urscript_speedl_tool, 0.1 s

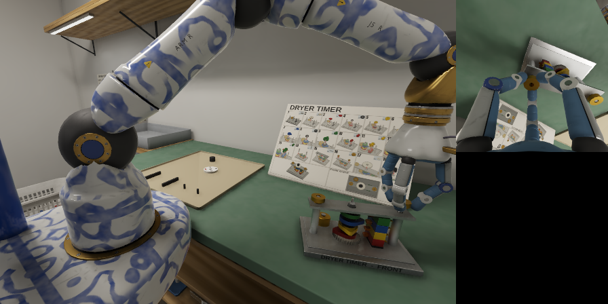R 335 203 354, 1 100 0, -91 1 40, 22, tips 0 -18 147, 15 8 146, -18 11 147. Base. Camera 320, 0 29 96, 100 0 0

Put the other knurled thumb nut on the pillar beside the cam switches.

speedl(in_tool([0.001, -0.002, 0.012, 0.00, 0.00, 0.00]), a=5)
rq_move(243)
set_thumb([0.000, 0.000, 0.000])
set_index([0.000, 0.000, 0.000])
set_middle([0.000, 0.000, 0.000])
set_base([0.000, 0.000, 0.00])
